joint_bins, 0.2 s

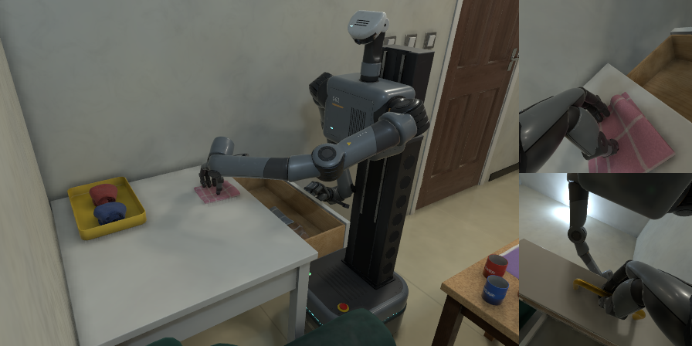R joints -38 33 -62 99 26 81 -36, 211 -78 695, 94 27 -18, 19 -1 98, 0, tips 17 45 121, 24 54 124, 6 47 123, -13 47 120. L joints 69 6 -55 43 -91 61 122, 562 -200 798, 4 -1 -100, 6 100 -1, 44, tips 17 -16 124, 26 -77 125, 6 -77 125, -15 -77 121. Torso joints 552. Base. Camera 1042 924 1477, -46 -76 -46, -86 51 0

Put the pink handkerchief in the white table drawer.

128 128 128 128 128 128 128 0 128 128 128 128 128 128 128 128 128 128 128 128 128 128 128 128 128 128 128 116 128 128 128 128 128 128 128 128 128 128 128 128 128 128 128 128
